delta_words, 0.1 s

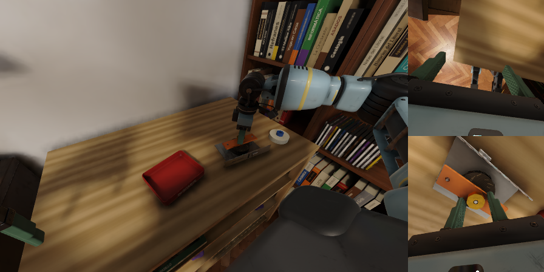R 148 380 453, -1 100 0, -28 0 -96, 42. L -329 286 48, 0 100 0, 82 0 57, 110. Base. Head -35 40. Camera 445, 0 64 77, 100 0 0

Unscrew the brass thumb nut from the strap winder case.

R right 0 cw 28 L right 0 B500500500
